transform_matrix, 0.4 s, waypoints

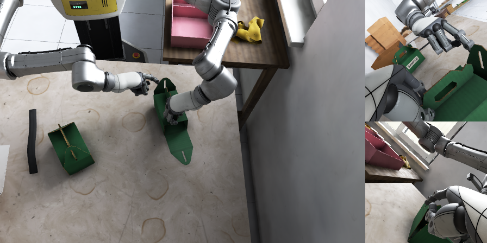R 575 146 84, 5 38 -92, -10 92 37, 0, tips 27 85 101, 31 118 131, 5 44 71, -11 41 64. L 695 240 92, 0 -8 -100, 4 100 -8, 0, tips 17 -43 133, 25 -58 135, 6 -56 135, -11 -52 131. Base. Camera 1163 76 944, -45 19 -87, 23 97 9
right matrix: -0.994 -0.099 0.048 0.575 -0.074 0.922 0.381 0.146 -0.082 0.375 -0.923 0.084; gripper: 0.000; thumb: 0.027 0.085 0.101; index: 0.031 0.118 0.131; middle: 0.005 0.044 0.071; ring: -0.011 0.041 0.064
left matrix: -0.999 0.040 -0.003 0.695 0.040 0.996 -0.082 0.240 0.000 -0.082 -0.997 0.092; gripper: 0.000; thumb: 0.017 -0.043 0.133; index: 0.025 -0.058 0.135; middle: 0.006 -0.056 0.135; ring: -0.011 -0.052 0.131
base: 0.000 0.000 0.000

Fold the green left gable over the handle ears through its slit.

right matrix: -0.994 -0.098 0.050 0.579 -0.072 0.922 0.381 0.147 -0.083 0.375 -0.923 0.086; thumb: 0.027 0.086 0.102; index: 0.031 0.119 0.131; middle: 0.006 0.043 0.070
left matrix: -0.999 0.039 -0.004 0.695 0.040 0.996 -0.086 0.239 0.001 -0.086 -0.996 0.088; gripper: 0.001; thumb: 0.012 -0.057 0.128; index: 0.023 -0.047 0.130; middle: 0.005 -0.046 0.130
